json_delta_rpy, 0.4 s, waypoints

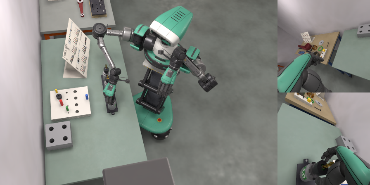R 471 -191 140, 1 -1 -100, 99 11 0, 51, tips 15 13 124, 23 80 126, 7 79 125, -10 40 66, -21 39 59. L 437 153 539, 0 0 -100, -100 0 0, 96, tips 15 12 123, 21 -106 124, 4 -106 125, -13 -107 122, -28 -104 102. Base. Camera 1299 337 1834, -49 -19 -85, -47 88 8

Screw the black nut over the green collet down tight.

{"right": {"position": {"x": 0.8, "y": 0.1, "z": -0.3}, "rotation": {"roll": 0.4, "pitch": 0.1, "yaw": 1.0}, "grip": 0.47, "thumb": {"thumb_x": 0.0, "thumb_y": 4.0, "thumb_z": 0.0}, "index": {"index_x": 0.0, "index_y": -4.0, "index_z": 0.0}, "middle": {"middle_x": 0.0, "middle_y": -4.0, "middle_z": 0.0}, "ring": {"ring_x": 0.0, "ring_y": 0.0, "ring_z": -0.4}, "little": {"little_x": 0.3, "little_y": -0.1, "little_z": 0.1}}, "left": {"position": {"x": 0.4, "y": 1.0, "z": -0.2}}}
